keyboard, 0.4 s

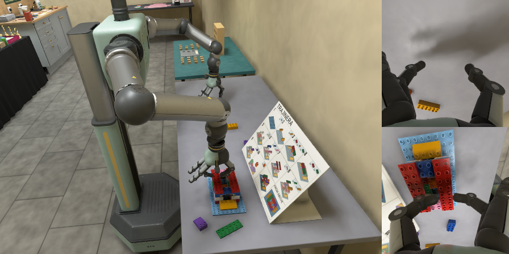R 59 711 684, 0 100 0, -100 0 -2, 25, tips 0 -22 129, 23 100 132, 0 21 130, -23 102 129. L 103 738 1389, 0 100 1, 89 0 46, 76, tips 0 48 145, 23 -102 129, 0 -46 146, -23 -101 131. Base. Camera 1558, -3 57 82, 100 6 0

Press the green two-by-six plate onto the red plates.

R> d5 r4 s20 e30 z17 thumb 0 -4 0 middle 0 4 0 L> x1
